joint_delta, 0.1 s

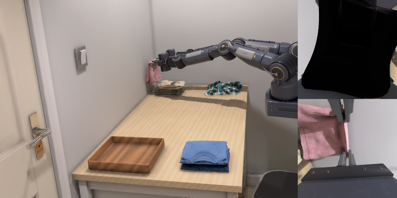R joints -9 85 -19 18 -26 -6 -65, 919 -83 215, 98 17 -10, 10 3 99, 7. L joints -21 86 -51 29 -23 -14 -33, 894 14 216, 96 -27 -10, -11 -3 -99, 5. Torso joints 481. Base. Camera -239 1929 634, 51 -81 -28, -86 -51 -8

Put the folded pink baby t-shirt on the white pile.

R503523464489556479480499 L504525466495585481449495 B500500500
